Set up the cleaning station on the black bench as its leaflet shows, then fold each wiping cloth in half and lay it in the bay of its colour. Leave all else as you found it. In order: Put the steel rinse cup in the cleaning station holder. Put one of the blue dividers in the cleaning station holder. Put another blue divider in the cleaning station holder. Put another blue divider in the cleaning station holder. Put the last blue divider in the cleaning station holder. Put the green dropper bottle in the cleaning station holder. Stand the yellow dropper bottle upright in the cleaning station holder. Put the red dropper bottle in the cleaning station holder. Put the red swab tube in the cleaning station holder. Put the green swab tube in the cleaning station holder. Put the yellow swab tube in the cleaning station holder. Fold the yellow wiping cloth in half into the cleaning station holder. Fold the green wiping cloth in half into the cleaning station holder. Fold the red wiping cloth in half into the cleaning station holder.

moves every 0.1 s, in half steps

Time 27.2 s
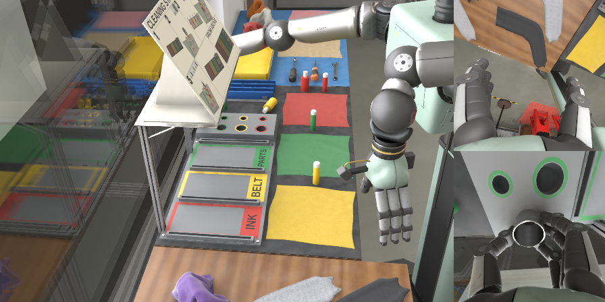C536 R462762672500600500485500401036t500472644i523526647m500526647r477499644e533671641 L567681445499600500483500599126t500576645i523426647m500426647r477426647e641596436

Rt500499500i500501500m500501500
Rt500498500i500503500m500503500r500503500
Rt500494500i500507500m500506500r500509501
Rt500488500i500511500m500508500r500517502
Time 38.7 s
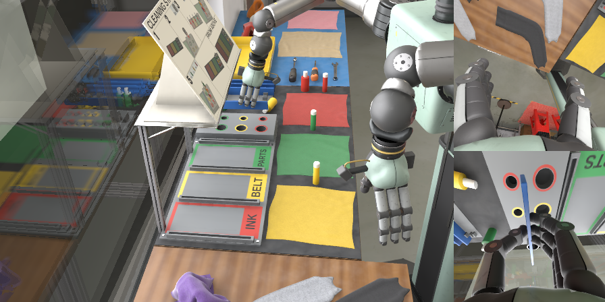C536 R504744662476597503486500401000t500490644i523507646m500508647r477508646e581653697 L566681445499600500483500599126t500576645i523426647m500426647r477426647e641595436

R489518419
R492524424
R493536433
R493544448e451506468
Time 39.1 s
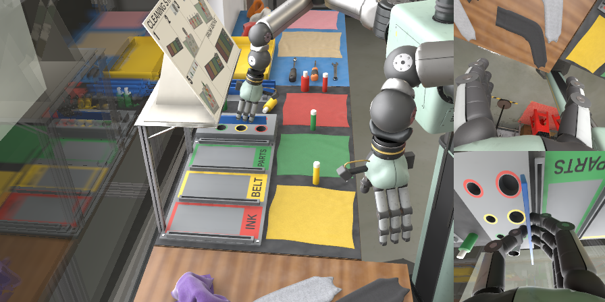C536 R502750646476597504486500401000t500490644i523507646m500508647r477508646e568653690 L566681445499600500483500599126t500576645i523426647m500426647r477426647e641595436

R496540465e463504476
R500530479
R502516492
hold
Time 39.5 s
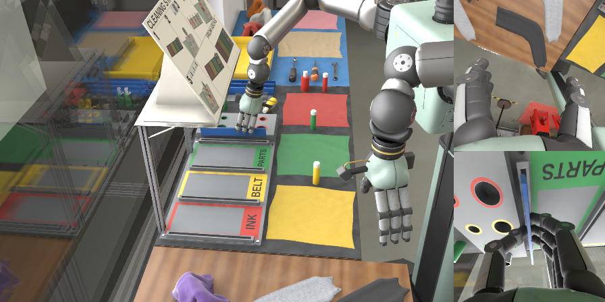C536 R501757641476597503486500401000t500490644i523507646m500508647r477508646e563654687 L566681445499600500483500599126t500576645i523426647m500426647r477426647e641596436

hold
hold
hold
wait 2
R501498502
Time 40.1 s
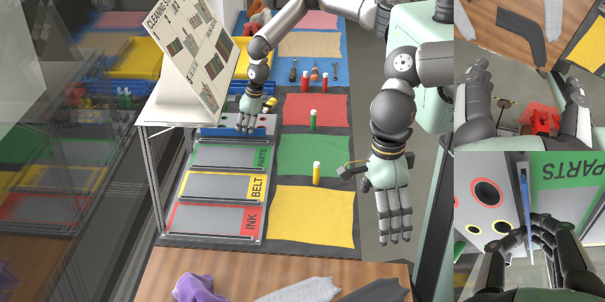C536 R501757641476597503486500401000t500490644i523507646m500508647r477508646e563654687 L566681445499600500483500599126t500576645i523426647m500426647r477426647e641596436

hold
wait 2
R502500499
R502504499
R502508499501500502500
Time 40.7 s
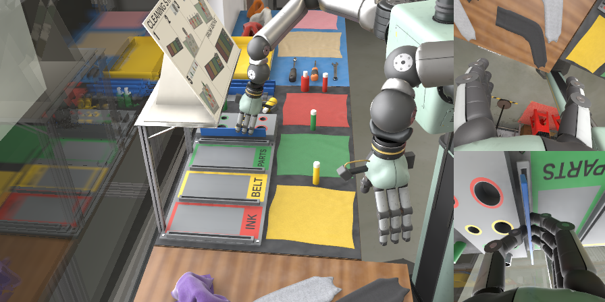C536 R501758641476597503486500401000t500490644i523507646m500508647r477508646e563655687 L567681445499600500483500599126t500576645i523426647m500426647r477426647e641596436

R502510499
R502510499499498502500
R502510501499498502500
R502510501
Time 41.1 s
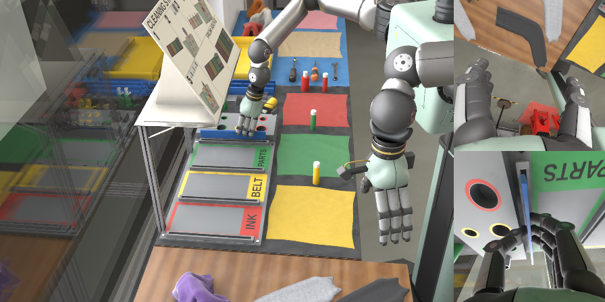C536 R501761641475597503487500401000t500490644i523507646m500508647r477508646e563656686 L566681445499600500483500599126t500576645i523426647m500426647r477426647e641596436

R502508499
R502508501
R502508501
R502506501
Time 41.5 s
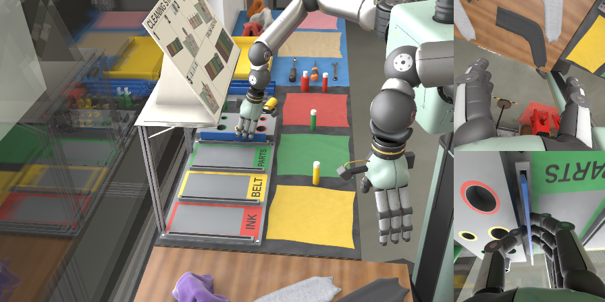C536 R501763641474597503487500401000t500490644i523508646m500508647r477508646e562657686 L566681445499600500483500599126t500576645i523426647m500426647r477426647e641596436

R502506501
R502508501
R502508501
R502508501
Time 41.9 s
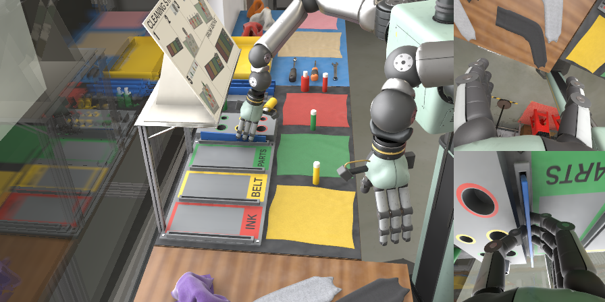C536 R501765641474597503487500401000t500490644i523508646m500508647r477508646e562657686 L567681445499600500483500599126t500576645i523426647m500426647r477426647e641596436

R502506501
R502498501t500520490m500486494
hold
hold
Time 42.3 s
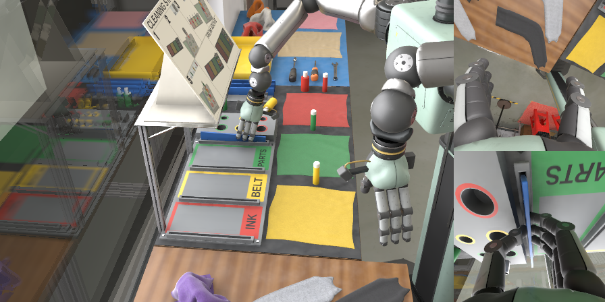C536 R501765641474596503487500401000t500490644i523508646m500508647r477508646e562657686 L567681444499600500483500599126t500576645i523426647m500426647r477426647e641596436

hold
hold
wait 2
R504498499
hold
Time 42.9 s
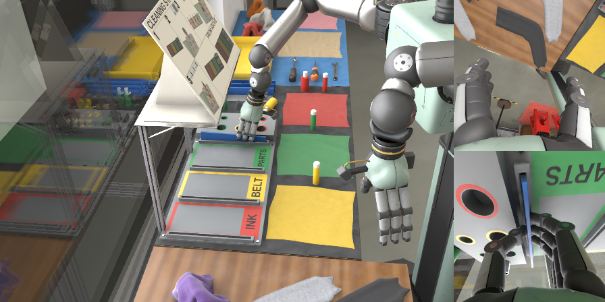C536 R501765641474596503487500401000t500490644i523508646m500508647r477508646e562657686 L566681445499600500483500599126t500576645i523426647m500426647r477426647e641596436

R504498499
R504498499499500498500
R504500499499500496500
hold
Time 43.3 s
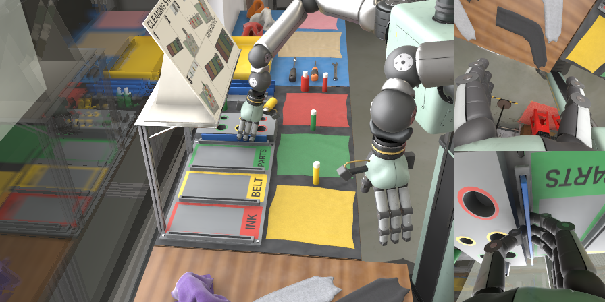C536 R502765640476597503487500401000t500490644i523507646m500508647r477508646e562657686 L567681445499600500483500599126t500576645i523426647m500426647r477426647e641596436

R500500500499500496500
R500500500
R500502500499500498500
R500502500501500496500
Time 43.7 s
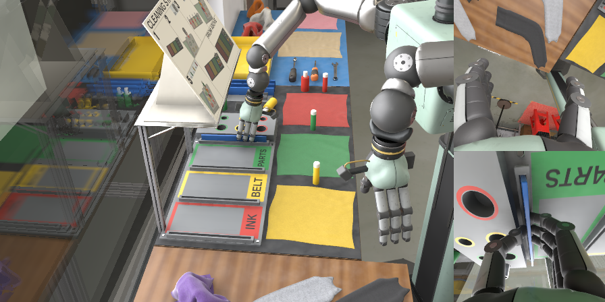C536 R501766641478598503487500401000t500490644i523508646m500508647r477508646e561658685 L567681445499600500483500599126t500576645i523426647m500426647r477426647e641596436

R500500500501500496500
R502502501499500498500
hold
hold
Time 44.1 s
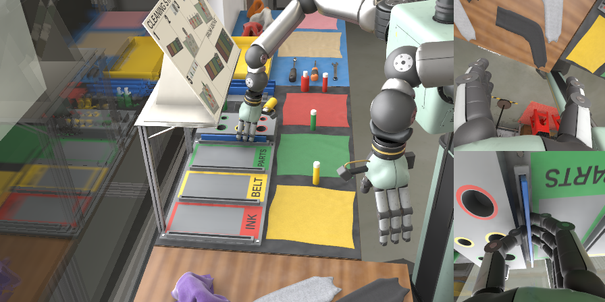C536 R501766640479598502487500401000t500490644i523508646m500507647r477508646e560658684 L567681445499600500483500599126t500576645i523426647m500426647r477426647e641596436

Rt500515493i500492497m500490496r500492497
R502500501t500504498i500498499m500497499r500498499
Rt500499500i500501500m500501500r500501500
hold
Rt500499500i500501500
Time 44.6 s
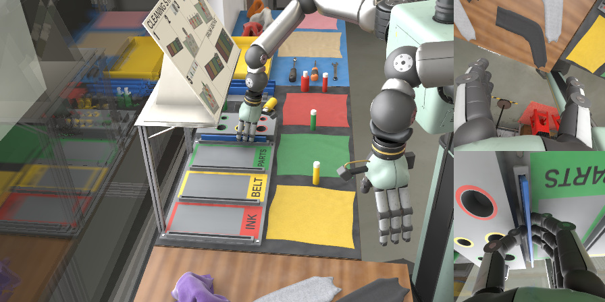C536 R501766640480598502487500401003t500489645i523509646m500509647r477510646e560658684 L567681444499600500483500599126t500576645i523426647m500426647r477426647e641596436

Rt500499500m500500499r500500499
Rt500496500i500503500m500503500r500503500
Rt500494500i500504500m500504500r500504500
Rt500493501i500503500
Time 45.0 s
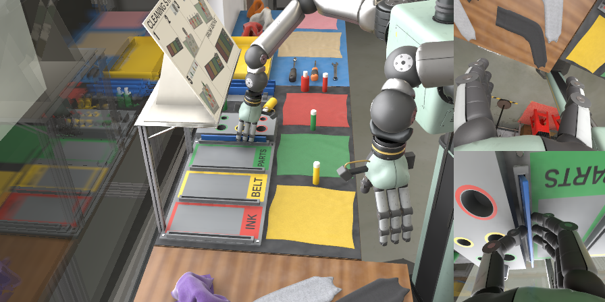C536 R501766640480598502487500401007t500488644i523512646m500512647r477513646e560658684 L567681444499600500483500599126t500576645i523426647m500426647r477426647e641596436

Rt500493501
Rt500493502
R502500501t500493502
R502498501t500492502
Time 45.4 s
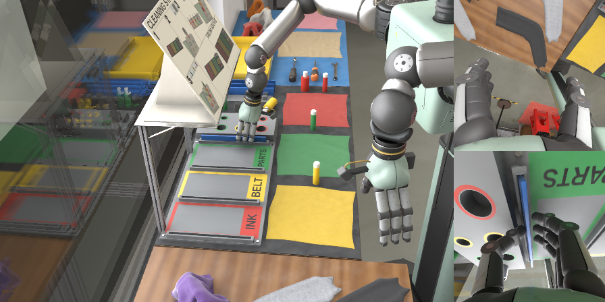C536 R501766640480598502487500401010t500485644i523513646m500514647r477514646e560658684 L567681444499600500483500599126t500576645i523426647m500426647r477426647e641596436

R503494503r500499500
R503488503
R503476503
R501464502
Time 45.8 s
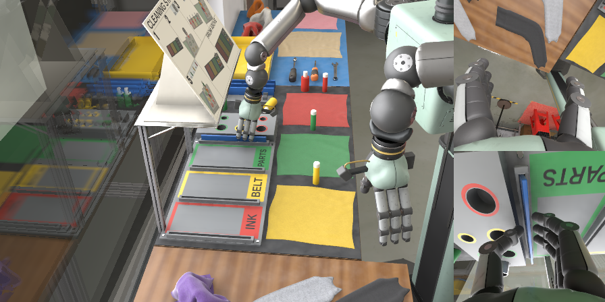C536 R501762640480598502487500401015t500481645i523513646m500514647r477513646e561657685 L566681445499600500483500599126t500576645i523426647m500426647r477426647e641596436

R501454502t500500501m500501500r500501500
R503452503t500503500i500501500
R501468502
Ri500501500r500501500
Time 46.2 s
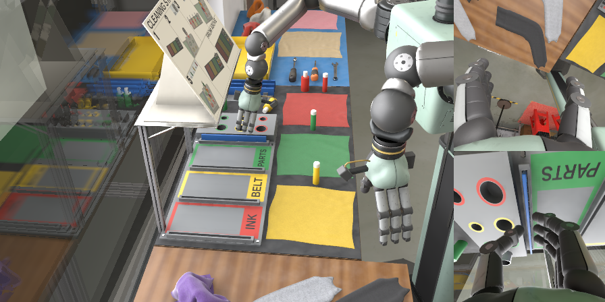C536 R501754641480598502487500401015t500482645i523514646m500514647r477514646e563654687 L567681445499600500483500599126t500576645i523426647m500426647r477426647e641596436

Ri500501500
hold
hold
hold
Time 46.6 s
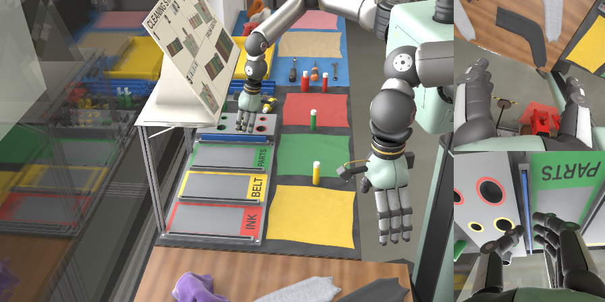C536 R501755641480598502487500401014t500483645i523515646m500514647r477515646e563654686 L566681445499600500483500599126t500576645i523426647m500426647r477426647e641596436

R503498503
R507490519501500502500
R511482539
R517476562501502504500
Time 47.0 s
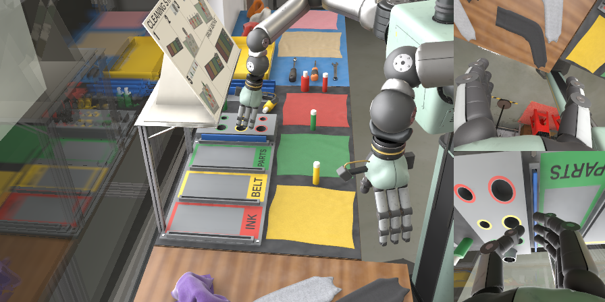C536 R503752646479598503487500401014t500483645i523515646m500514647r477515646e566654689 L566681444499600500483500599126t500576645i523426647m500426647r477426647e641596436

R521476580501502504500
R522482586501500504500
R519486589
R516492591
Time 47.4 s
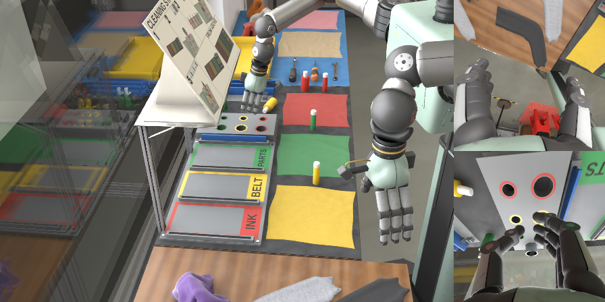C536 R507749666476597503486500401014t500483645i523515646m500514647r477515646e582654697 L567681445499600500483500599126t500576645i523426647m500426647r477426647e641596436

R516496591
R516496591
R517494589
R519496589
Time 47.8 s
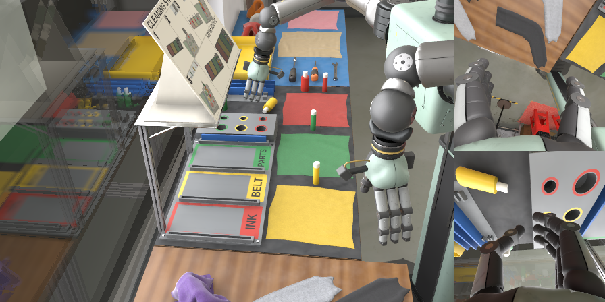C536 R510748686476597503486500401014t500483645i523515646m500514647r477515646e593655701 L566681445499600500483500599126t500576645i523426647m500426647r477426647e641596436

R519496589
R517496589
R515496588
R515498588
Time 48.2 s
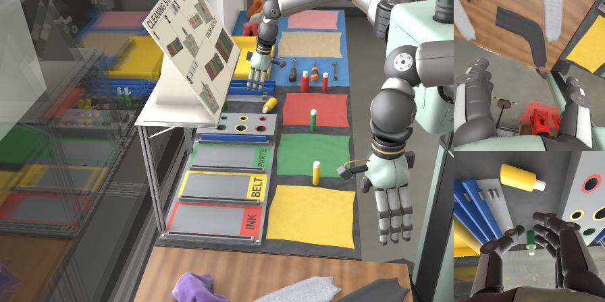C536 R514748706477597503487500401014t500483645i523515646m500514647r477515646e600655703 L567681445499600500483500599126t500576645i523426647m500426647r477426647e641596436

R515502588e508506500
R508512582e496506499
R504524581
R502538570
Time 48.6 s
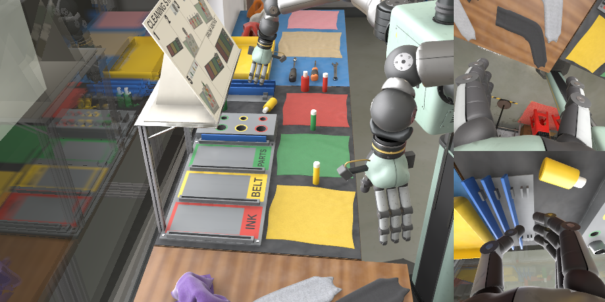C536 R515752724477597503486500401014t500483645i523515646m500514647r477515646e599656702 L567681445499600500483500599126t500576645i523426647m500426647r477426647e641596436

R499548556
R500544535
R501532517
R502516507501502502500
